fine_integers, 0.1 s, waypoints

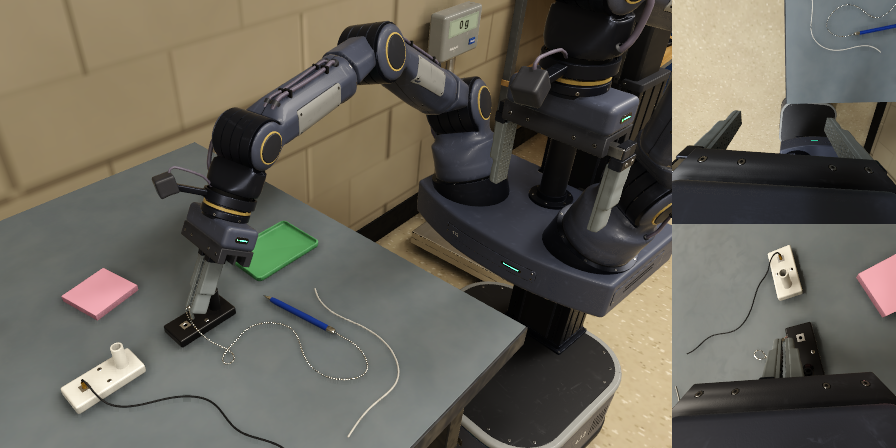R 758 -46 60, 52 13 -84, -4 -98 -17, 3. L 472 244 254, 0 0 -100, 0 -100 0, 110. Camera 971 499 585, -52 -63 -58, -77 64 -1
75831,-4608,6042,-28711,1289,-8061,346,47246,24430,25450,31408,-4,-27,11000

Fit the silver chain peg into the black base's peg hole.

76123,-6523,4420,-29985,-1535,-8647,4,47265,24393,25432,31413,-4,-9,11000
